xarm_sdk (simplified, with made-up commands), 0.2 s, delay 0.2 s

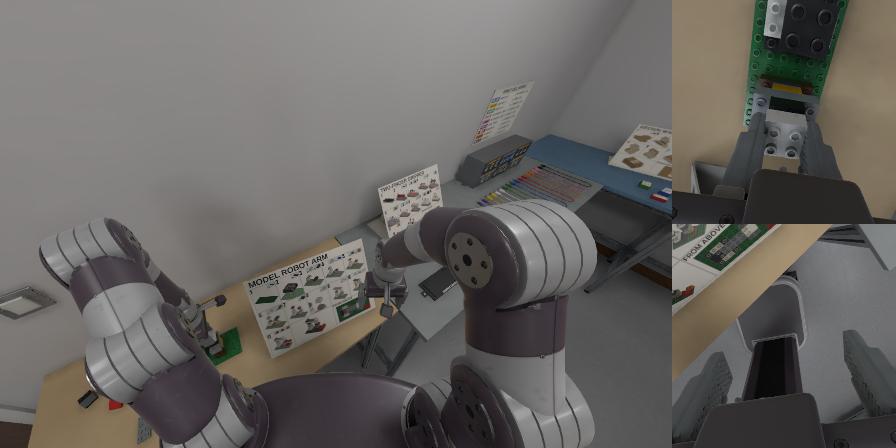R 325 -128 268, 0 0 -100, 0 -100 0, 94. L 295 403 117, 0 0 -100, 88 47 0, 30. Base. Camera 24 0 868, 72 -1 -69, -1 -100 0
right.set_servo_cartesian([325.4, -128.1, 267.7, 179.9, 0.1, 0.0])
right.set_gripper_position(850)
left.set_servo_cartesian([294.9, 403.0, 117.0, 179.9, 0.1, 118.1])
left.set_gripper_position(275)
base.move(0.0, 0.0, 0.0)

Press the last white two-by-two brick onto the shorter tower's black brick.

right.set_servo_cartesian([325.5, -127.8, 267.6, 179.9, 0.1, 0.0])
left.set_servo_cartesian([294.8, 405.0, 111.9, 179.9, 0.3, 118.2])
left.set_gripper_position(186)
base.move(-0.1, 0.0, 0.0)
